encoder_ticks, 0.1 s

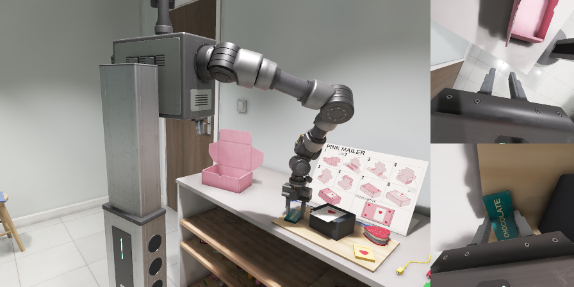R joints 60 58 -117 96 -38 -20 -57, 345 -439 23, 0 0 -100, -1 -100 0, 49. L joints 94 32 -113 89 -60 9 -120, 570 231 257, 2 -17 -98, -100 -4 -1, 30. Torso joints 923. Base. Camera -691 -746 542, 80 55 -22, 57 -82 2
2732,2712,721,3144,1610,1822,1396,49,3119,2409,759,3056,1366,2146,685,30,923,0,0,2048

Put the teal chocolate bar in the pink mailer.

2750,2728,725,3175,1586,1814,1408,48,3119,2410,759,3057,1366,2146,685,30,923,0,0,2048
